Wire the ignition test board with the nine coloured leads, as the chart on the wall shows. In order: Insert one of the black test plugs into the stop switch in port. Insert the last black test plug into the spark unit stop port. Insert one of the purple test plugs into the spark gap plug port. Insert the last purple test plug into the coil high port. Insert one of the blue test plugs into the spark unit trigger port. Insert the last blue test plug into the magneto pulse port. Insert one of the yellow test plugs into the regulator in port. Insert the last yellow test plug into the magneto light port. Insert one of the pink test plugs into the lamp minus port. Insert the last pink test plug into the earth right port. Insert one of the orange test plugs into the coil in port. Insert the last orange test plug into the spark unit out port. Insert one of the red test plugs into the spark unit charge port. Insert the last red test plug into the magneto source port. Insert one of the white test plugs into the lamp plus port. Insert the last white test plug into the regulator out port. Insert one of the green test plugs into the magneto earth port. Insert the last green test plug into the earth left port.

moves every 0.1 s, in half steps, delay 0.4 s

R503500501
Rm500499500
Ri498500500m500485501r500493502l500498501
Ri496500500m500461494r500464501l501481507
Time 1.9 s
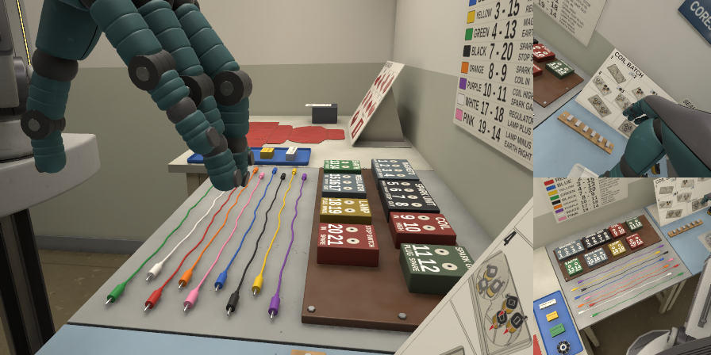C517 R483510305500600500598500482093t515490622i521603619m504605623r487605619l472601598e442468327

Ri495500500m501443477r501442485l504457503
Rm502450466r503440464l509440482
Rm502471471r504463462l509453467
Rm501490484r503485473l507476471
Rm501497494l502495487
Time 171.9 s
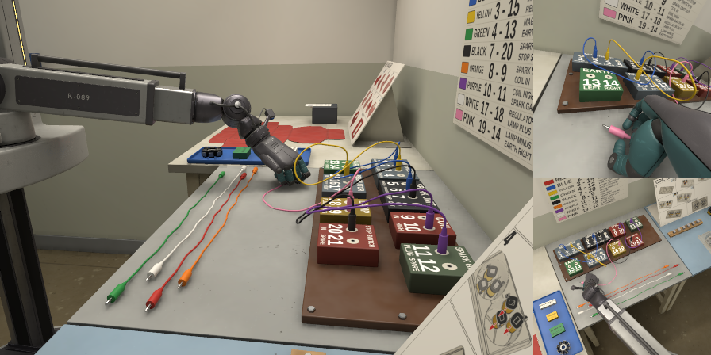C517 R515576489527593525569499428006t517530604i518565604m506536586r491532579l482533570e455528490

Ri501496500
Ri501496500
Rt499502500i500496499
Ri500495499
Rt499499500i500499499
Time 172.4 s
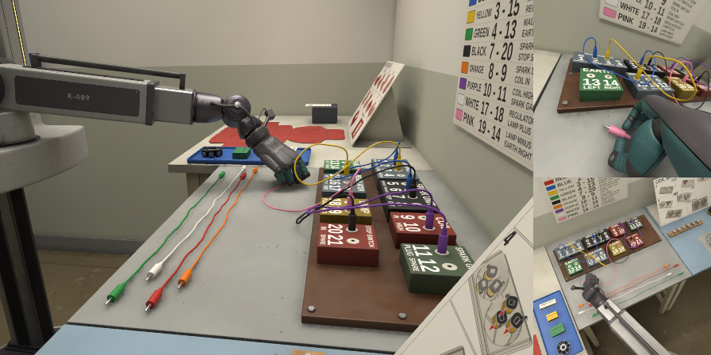C517 R515576489527593525569499428002t518532603i518563604m506536586r491532579l482533570e455528490

R501504497t500502499i501496498m500499498r500499497l501499498
Rt500506497i501494496m501498496r500499496l501499496
Rm501498496r500499496l502499496
R501496497t500507497i502492496m500498496r500499496l502500496
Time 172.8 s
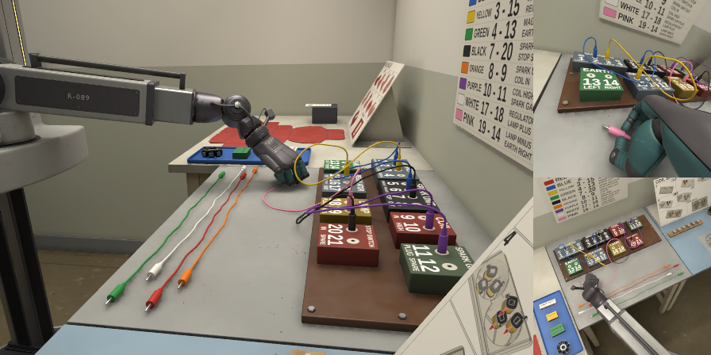C517 R515576489527593525569499428000t518535603i519558604m506536586r491532579l482533570e455528490

R501488497m500498496r500499496l502500496
R501480497t500506497i501493496m500499496r500499496l501499496
R501476497t500503498i500496498m500499496r500499496l500499496
R501474497t500502498i500497498m500499496r500499496
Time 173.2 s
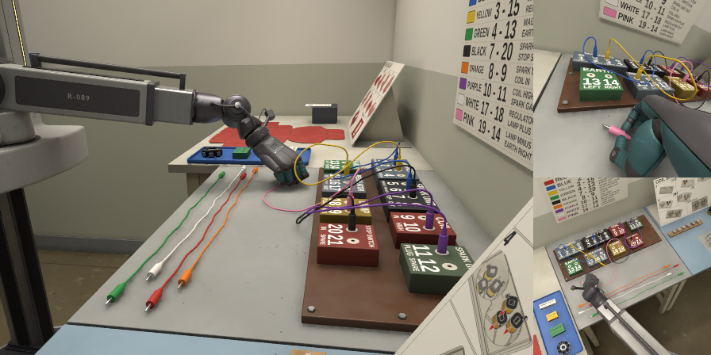C517 R515576489527593525569499428000t519536603i519558603m507534583r491531576l483531566e455528490

R502476499m500499496r500499496l500500498
R502484499i500496498m500500497r500500496
Rm500501498
hold
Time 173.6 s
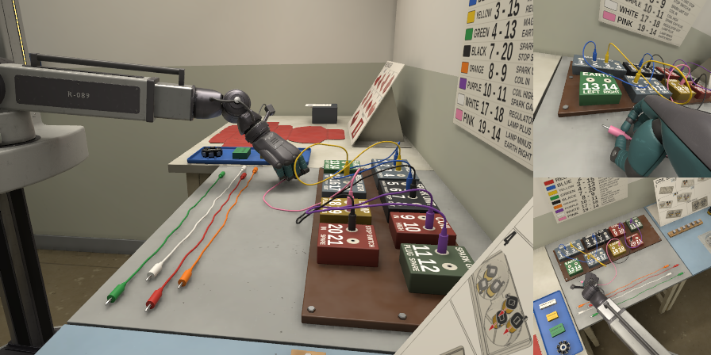C517 R515573489527593525569499428000t518537604i519557604m507533578r491529571l484531561e455525490

hold
R504490498496498502500
R510478498489494505500r500500497
R516478497482492508500
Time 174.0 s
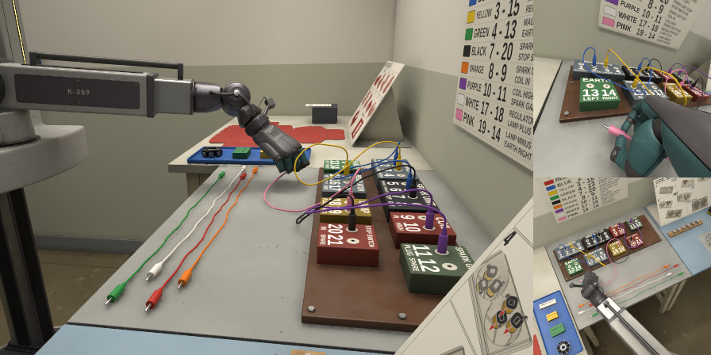C517 R515569489527593525569499428000t518537604i519558604m507532574r492529568l483531559e455522490

R521484497475488512500
R522486496471486513500
R522486496468486512500
R524484495468486512500
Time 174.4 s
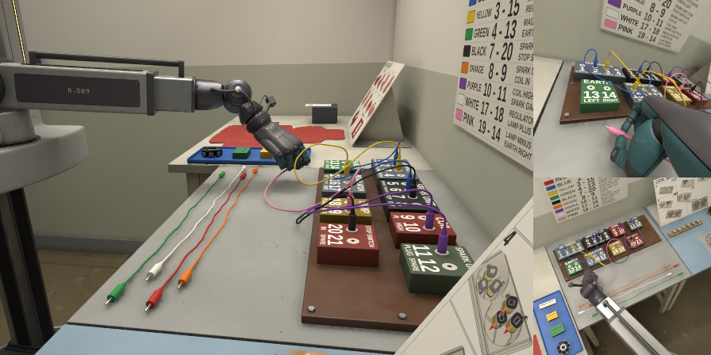C517 R516567489525594522571498429000t518537604i519558604m507533573r492529568l483531559e456520491

R525484497466486513500
R525484497466486513500
R524484495469486514500
R524486495469486514500
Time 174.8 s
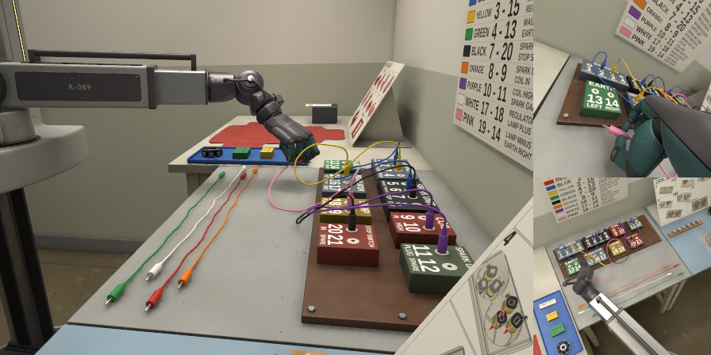C517 R520564488515599503578490438000t518537603i519558604m507533573r492529567l483531558e464517496

R524486495468486512500
R524486495468488512500t499503498i501494497m500500499r500500497
R524488495468488512500m500500498
R524490495468486512500t499502498i501495497l501500500
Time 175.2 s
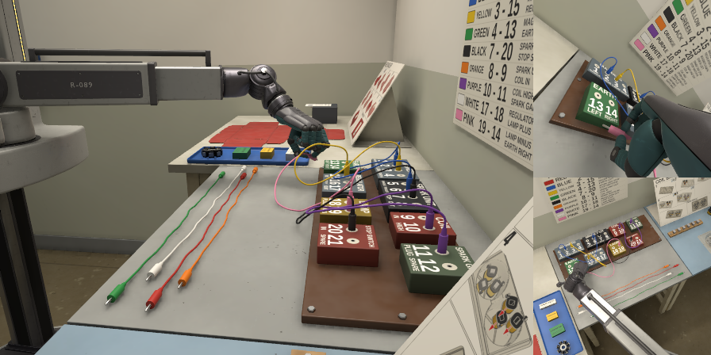C517 R525560487506598479585484450000t518537603i519558604m507533573r492529567l483531558e472515502

R524492495469486514500t500503498
R524492495467486515500t500504498i501494497
R524494495468486512500t500503498i501495497m500500499r500500497
R524494495468486512500t500504497i501494497
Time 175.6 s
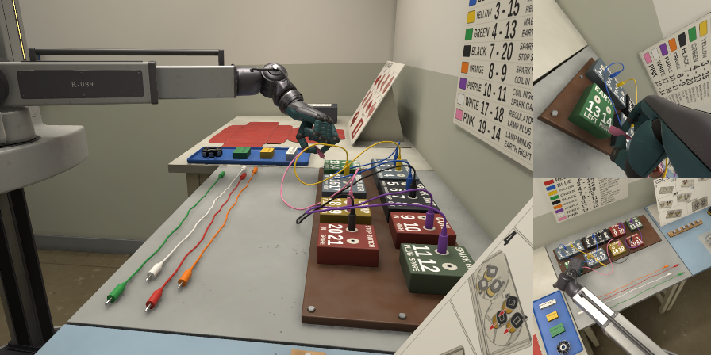C517 R529557486501591459590482461000t518537604i519558604m507533573r492529566l483531558e479515507

R524492495468486512500t500503498i501495498
R522492496469486514500t500504497i501494497
R522492496467486515500t500505497i501493496l500501500
R524494495468486512500t500504497i501494496m500500499
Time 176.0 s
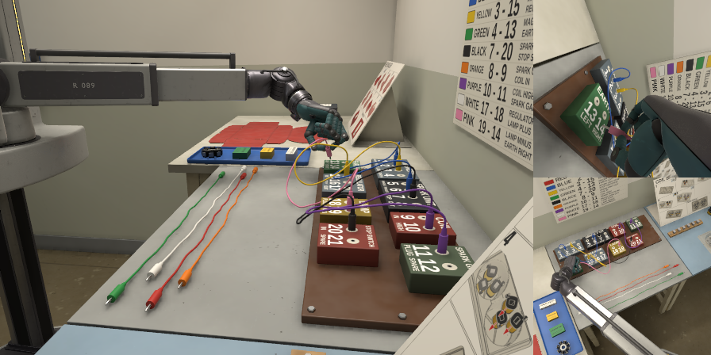C517 R535554484497577436596484477000t518537604i519558604m507533571r492529565l483531557e484518512

R522494496470486512500t500505497i501493496
R520496495473488512500t500504497i501494497
R516498497476490511500t500502498i501496498
R512508497484492507500m500500501r500501499l501500502
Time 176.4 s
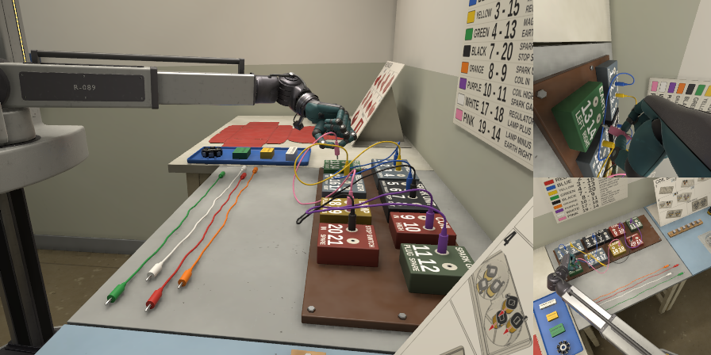C517 R540552483498558419599490490000t518537604i519558604m507533571r492529565l483531557e489521516

R505518498493496503500m500500502r499501500
R503514497
hold
hold
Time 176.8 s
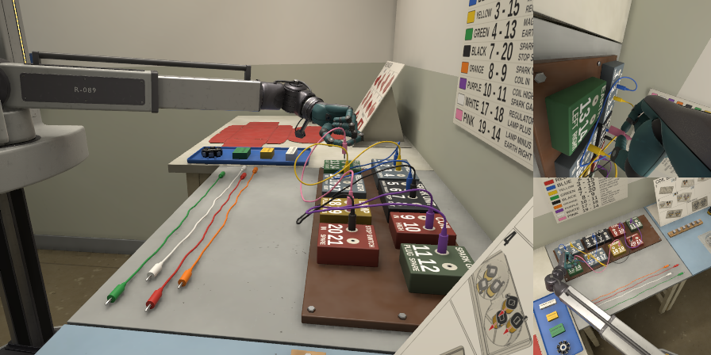C517 R545550482501540408600498500000t518537604i519558604m507533570r492529564l483531556e492526518

R500504500497498499500
R501508502497498497500
R501512502498500496500
R500512500
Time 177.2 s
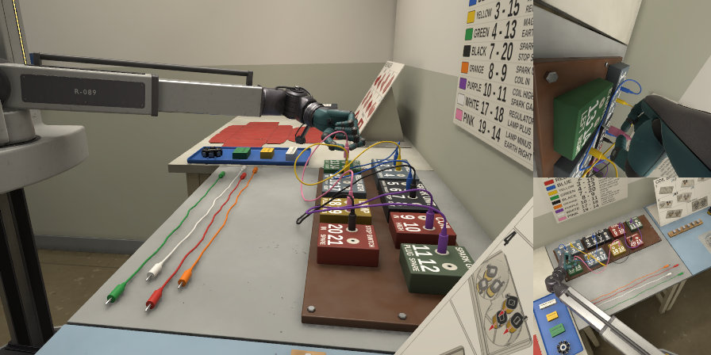C517 R545553482502537407600499502000t518537604i519558604m507533572r492530565l483531557e493529519

R499512498
R501510497
hold
Rt500503498i501495497r500500499l501500502
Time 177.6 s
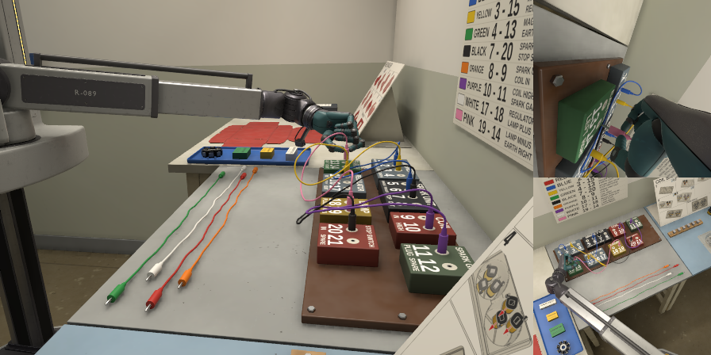C517 R545554483503535407600498503000t518537604i519558604m507533572r492530565l483531557e492531519

Rt500504497i501494496r500500498l501500501
Rt500505497i501493496m500500499l501500500
Rt501508495i502491495
R500500500497500497500t502513491i503486491m500500501l501500501
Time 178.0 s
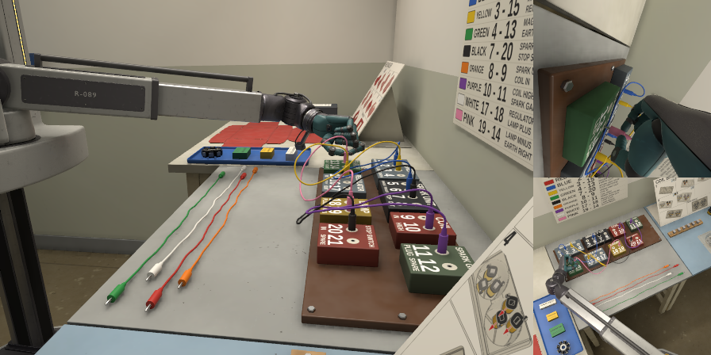C517 R545556483503535406600498503000t518537604i519558604m507533572r492530565l483531557e492533519

R500502500496500495500t501513492i502487492m500500499
R500504500497500497500t502515490i502486490l501500500
R502508499t503517488i503485489
R502510499t503519486i503484488
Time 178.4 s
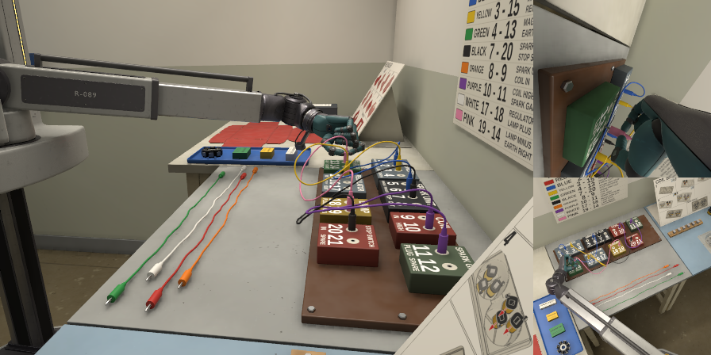C517 R545556483503535407600498503000t518537604i520558604m507533571r492529565l483531557e492533519

R501510497t504520484i504483488r500500498
R501508497
hold
hold
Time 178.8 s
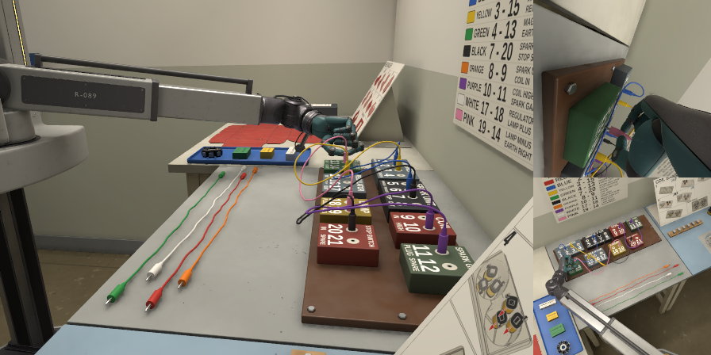C517 R545556483504533406600495503000t517537604i519556603m507533570r492529565l483531557e492535520

hold
R501510497
R501514497
R501518497
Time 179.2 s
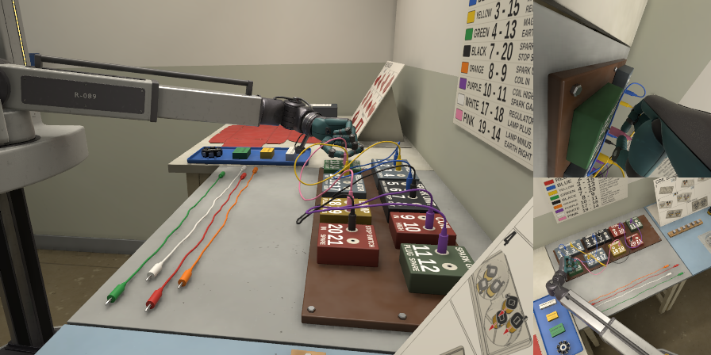C517 R545557483504533406600496503000t517538604i519556603m507533570r492529564l483531557e492535520

R503520497
R503520497
hold
hold
R501508497t505517485i503485490
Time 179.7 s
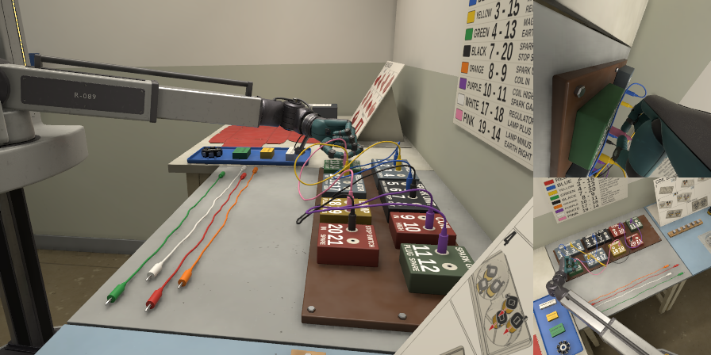C517 R545558483504533406600495503000t516538604i519556603m507533570r492529564l483531557e492536520

R501504497t505516486i503486491
R499500498t505515487i503488492
R499496498t504514488i502488493
R499496498i503489494
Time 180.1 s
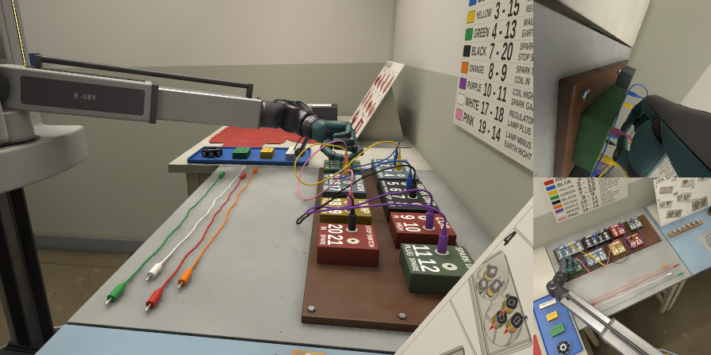C517 R545559483504533406600495503000t516538604i519557603m507533570r492529564l483531557e492537520

Rt503513489i502490494
hold
Ri502490495
Rt502511491i501492496m500500499
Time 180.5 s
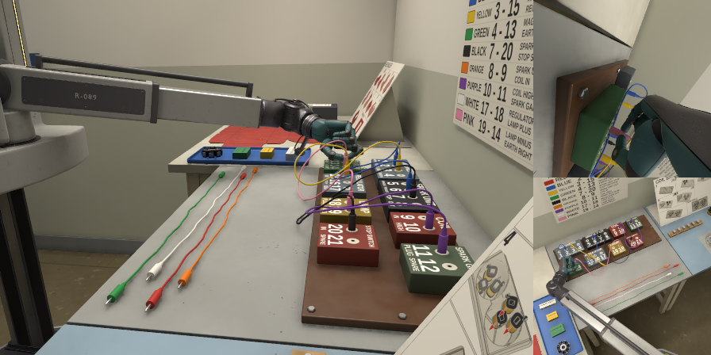C517 R545558483504533406600496503000t518538604i519557603m507533570r492529564l483531557e492536520

Rt501507493i499495498
Rt501505494i499496498
R500500500t501505495
Rt501506495
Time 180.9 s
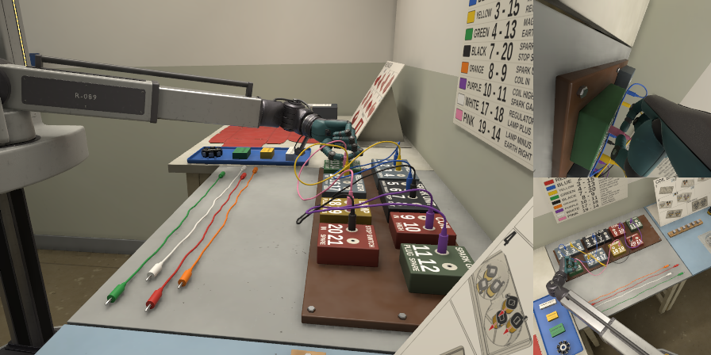C517 R545558483504533406600496503000t519538604i521557604m507533570r492529564l483531557e491536520

Rt501507494i501494497
Rt501506495i501495498
Rt500505495i500496498
Rt500503498i500498499r500500499
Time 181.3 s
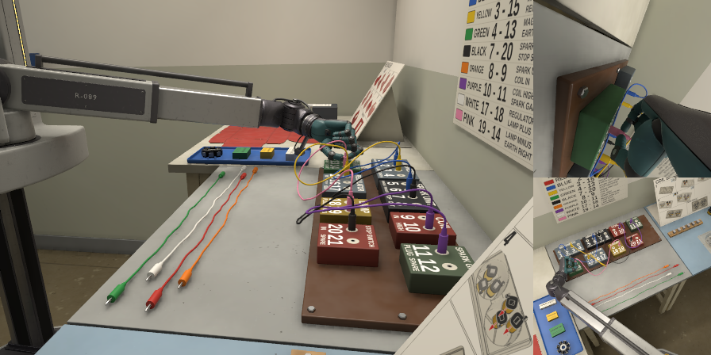C517 R545558483504533406600496503000t519538604i519558604m507533570r492529564l483531557e491536520

R499500498t500501500i500499500r500500501l501500500
Rt500499500i500501500r499500500l499500500
R499500498r500500499l499500500
R499500498t500498500i500501500r500500499l501500500
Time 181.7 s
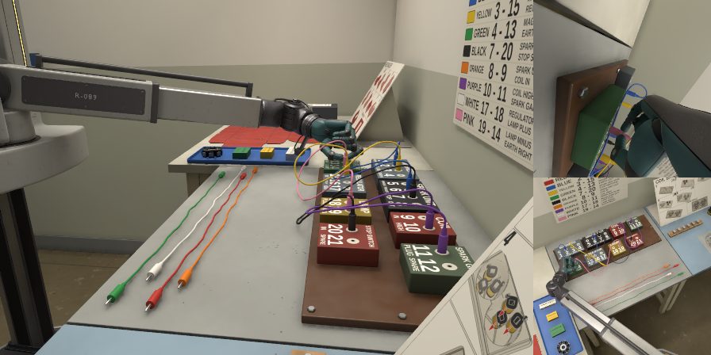C517 R545558483504533406600496503000t519537604i519558604m507533570r492529564l483531557e491536520

Ri500501500l501500500
Rt500495501i499505501m500500501r500500501l501500501
Rt500494500i499508501m500501508r499501505l500499505
Rt499496500i499506501m500502509r499500506l500500509
Ri499502500m500502509r499500504l500500506
R496490502i500499499m499503508r500500506l500500506
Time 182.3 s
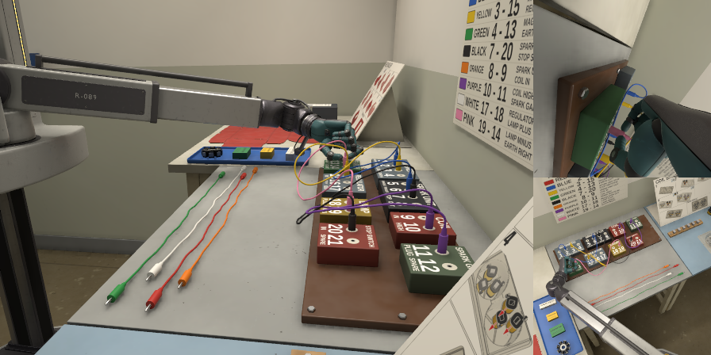C517 R545558484504533406600496503000t519535604i519560605m507533570r492529564l483531556e491536520

R490472507m499502507r500500505l500502507
R486454513m500501505r500501503
R484442514m500501502r500501502
R487438510m500501502r500501502l500501502
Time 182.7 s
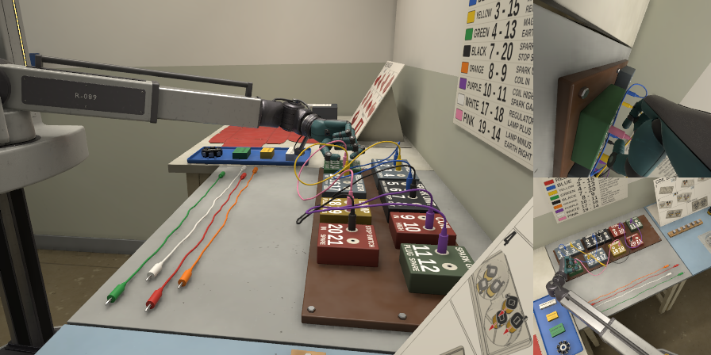C517 R545558483504533406600495503005t518530604i518567606m507534578r492529571l482531563e491536520

R494440505
R498456501m500500501l500500502
hold
R501496497
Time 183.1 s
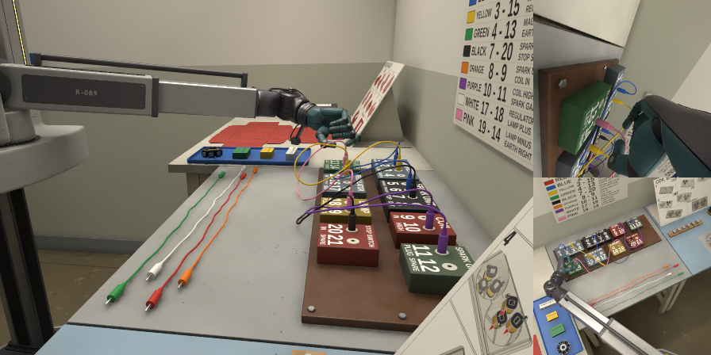C517 R542549486504533406600495503006t518530604i518566605m506536585r492530576l482532569e488529522

hold
hold
B496500500
B486499500
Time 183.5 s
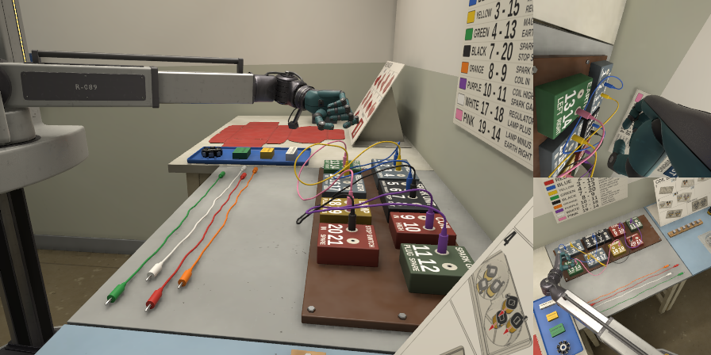C517 R541540487504533406600496503006t518530604i518566605m506536586r492531578l482532570e487521523

B477498500
B478498500
hold
hold
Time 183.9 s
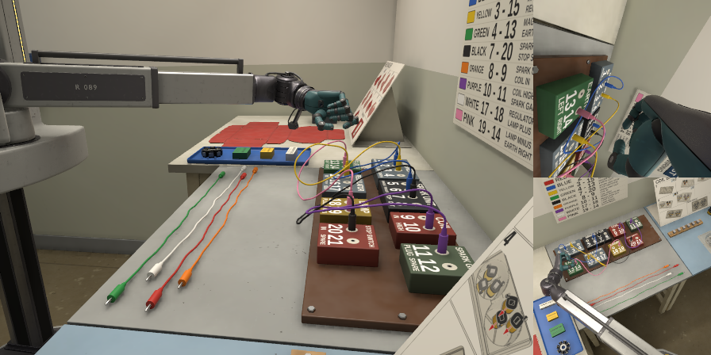C517 R540541487504533406600496503006t518530604i518566605m506536586r492531578l482532571e487521523

hold
hold
hold
hold
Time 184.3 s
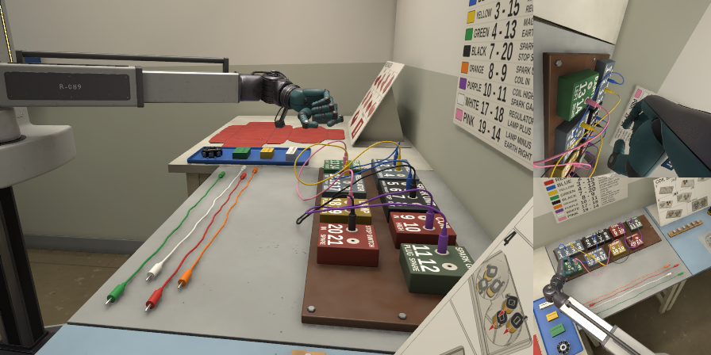C517 R532540488504533406600495503006t518530604i518566605m506536586r492531578l482532571e479521524

hold
hold
R492502502509500500500
R483506506518500501500
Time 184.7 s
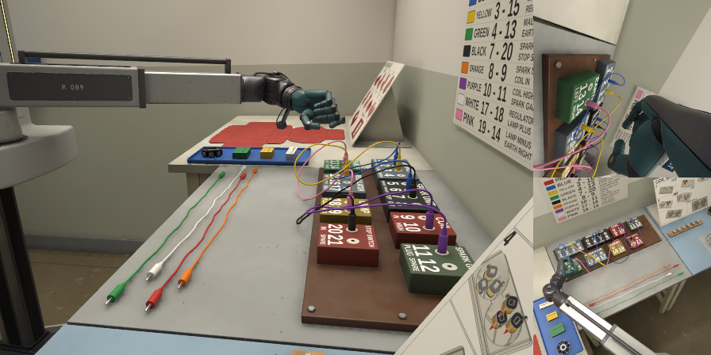C517 R533540488504533406600496503006t518530604i518566605m506536586r492531578l482532571e479521524

R477508506527500501500
R473508508533500500500
R467508511536500501500
R467512511538498502500
R467514511538498502500
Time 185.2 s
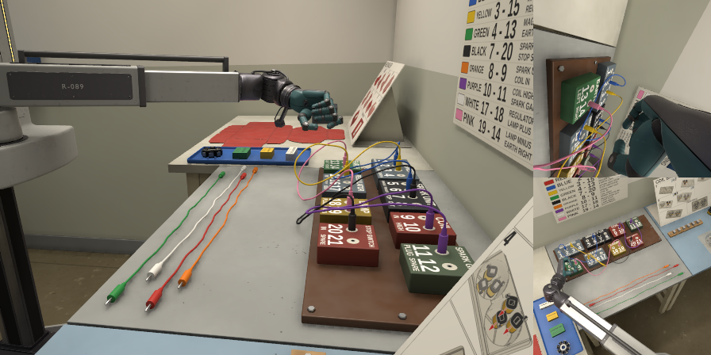C517 R531541489504537407600496502006t518530604i518566605m506536586r492531578l482532571e477519524

R467516511538500500500
R466520511538500502500
R467522511538500502500
R467522511538500502500
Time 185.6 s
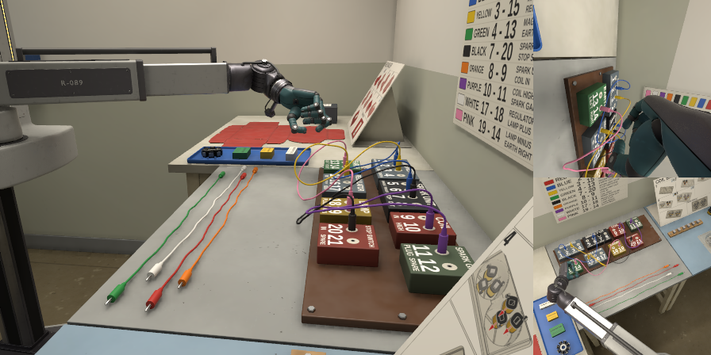C517 R524545492504561421600496502006t518530604i518566605m506536586r492531578l482532571e470512519

R467522511538500502500
R467522511538498502500
R467522511538498502500
R467522511540500501500
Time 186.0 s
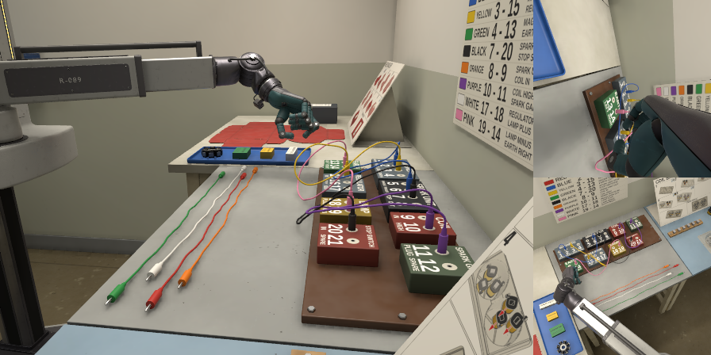C517 R517550495504581442600497502006t518530604i518566605m506536586r492531578l482532571e463509513

R466522511540500501500
R466522511538500502500
R467522511538498502500
R467524509538498502500
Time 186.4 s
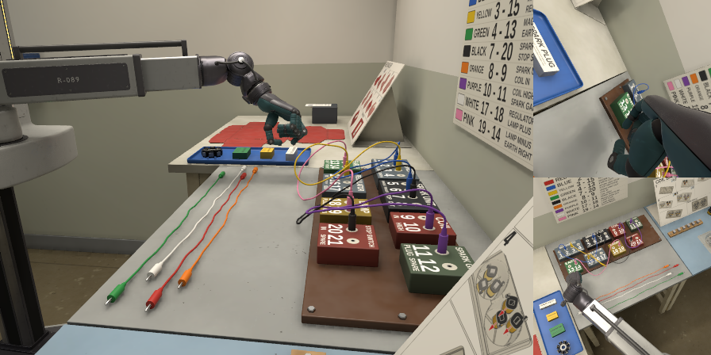C517 R509555499502594466600498502006t518530604i518566605m506536586r492531578l482532571e456509505

R467524511538500502500
R467522511538500500500
R467522511536500501500
R471520509534500502500
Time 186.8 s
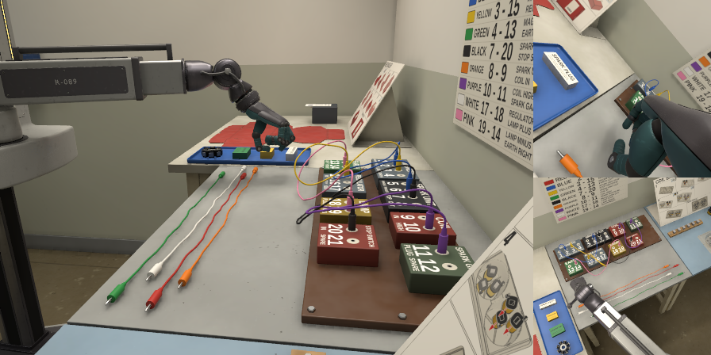C517 R502560503501600495600499503006t518530604i518566605m506536586r492531578l482532571e449511496

R475518507529498502500
R480514505523498503500
R488510503518500501500
R494506501
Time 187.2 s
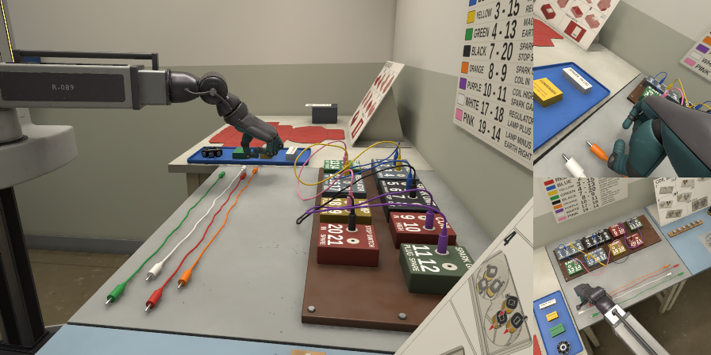C517 R494565507500598522600499503006t518530604i518566605m506536586r492531578l482532571e441517488

R497502499503500501500
R501500497
hold
hold
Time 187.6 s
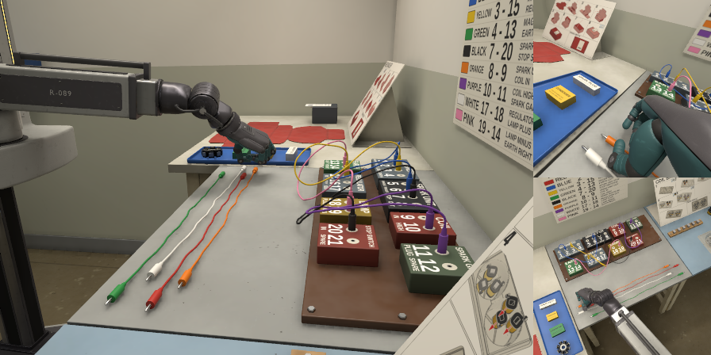C517 R489568509499592539600500504006t518530604i518566605m506536586r492531578l482532571e437522483

hold
R502520499498502501500
R502538499494504501500
R501542497
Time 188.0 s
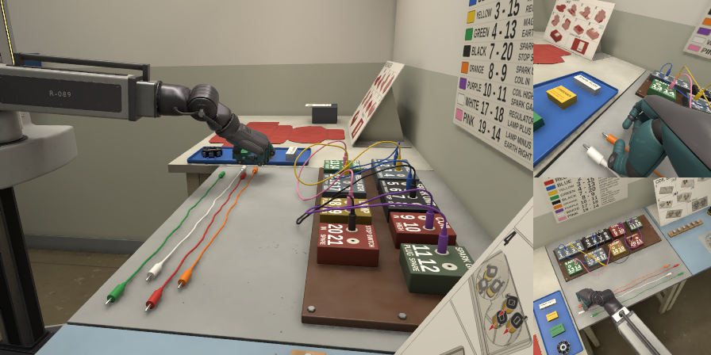C517 R489569509499591541600500504006t518530604i518566605m506536586r492531578l482532571e437522482

R499532498
R501518497
hold
Rt500503500i500498500
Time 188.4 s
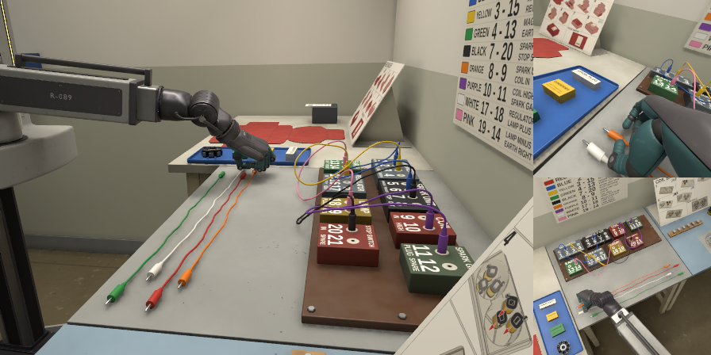C517 R489574510499592538600500502006t518530604i518566605m506536586r492531578l482532571e437525483

R500508500t499505500i500496500
hold
Ri500496501
Ri500496500
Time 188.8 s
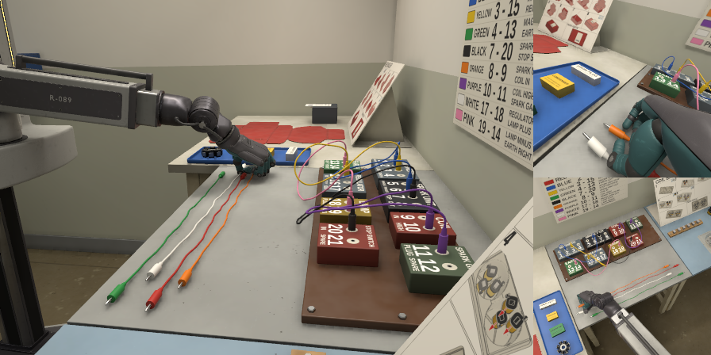C517 R489576509499592538600500502005t518530604i518565604m506536586r492531578l482532571e437528484

Ri500496500
Rt499503501i501496500
Rt499501500i500498499l501500500
Rt499505498i501495497m500499497r500499497l501500497
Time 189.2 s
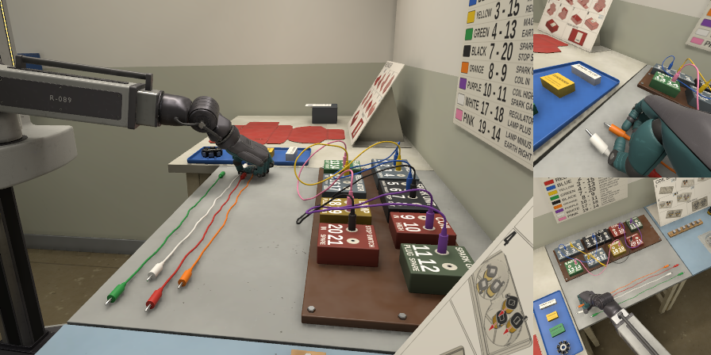C517 R489576509499593538600500502000t519534603i519560604m506536586r492531578l482532571e437528484

Rt500508496i502492495m500498496r500499496l502499496
R502502499t500508497m500498496r500499496
R502494499i501492496m500498496r500499496l502499496
R502486499m500498496r500499496l501499496
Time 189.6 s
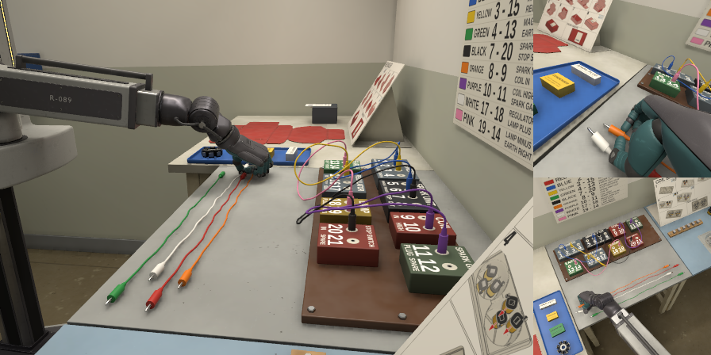C517 R489576509499593538600500502000t519535603i519558603m506536586r492531578l482532570e437528484

R502480499i500493496m500499496r500499496l501499496
R501476497t500504498i501495497m500499496r500499496l501499496
R501474497t500503498i501496498m500499496r500499496l501500497
R502478499m500499496r500500496
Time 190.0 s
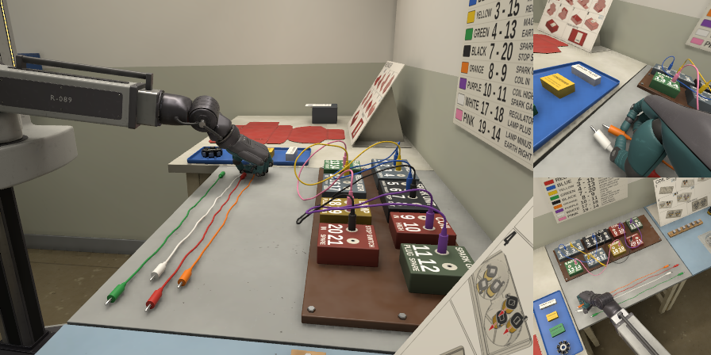C517 R489576509499593538600500502000t518537604i520557603m506534581r492529574l483531565e437528484

R502490499l500501500
Ri501495497m500501498l500501500
hold
hold
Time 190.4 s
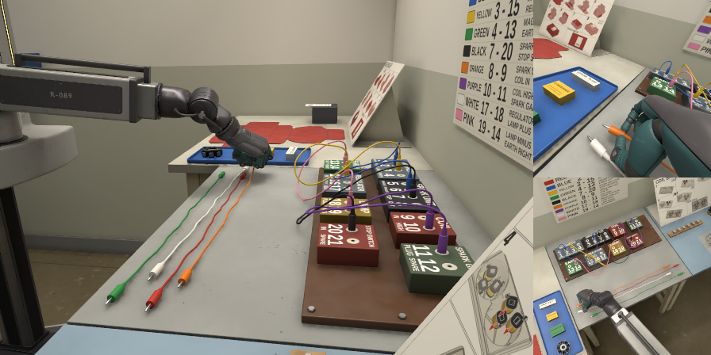C517 R489571509499593538600500502000t518537604i519558604m506532576r492528569l484530560e437524484

Rr499501498
hold
R508494488495498498500
R522482470489494496500
